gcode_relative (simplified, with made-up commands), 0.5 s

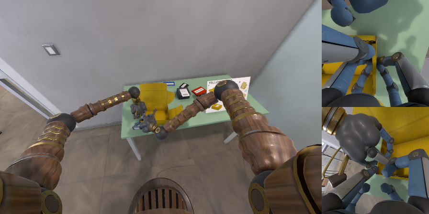R 622 126 100, 71 54 -45, -35 -28 -89, 14, tips 0 0 179, 34 0 133, 0 34 132, -34 0 132. L 693 139 39, 0 -3 -100, -71 71 -2, 9, tips 0 14 172, 14 -5 173, 4 -14 171, -10 4 171. Base. Camera 115 -3 817, 66 -4 -75, -6 -100 0

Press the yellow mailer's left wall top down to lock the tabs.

T1 G91 G1 X1.8 Y4.8 Z-3.4
T2 G91 G1 X0.0 Y0.0 Z0.0 A0.0 B0.0 C0.0 S0.0
